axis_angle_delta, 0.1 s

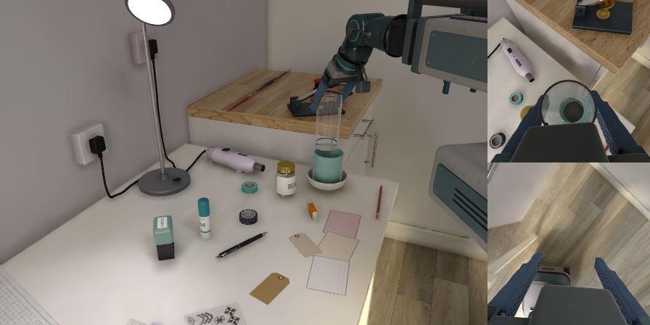R 794 -170 194, 0 0 -100, 0 -100 0, 80. L 614 311 234, 53 14 -83, 24 -97 -1, 63. Camera -338 618 556, 89 -8 -44, -11 -99 -3

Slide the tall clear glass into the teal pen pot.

right position: 0.0 0.0 0.0; rotation: 0.39 -0.92 0.03 0.1
left position: -0.5 -0.6 -0.1; rotation: -0.09 0.20 -0.98 0.6; gripper: 5.7
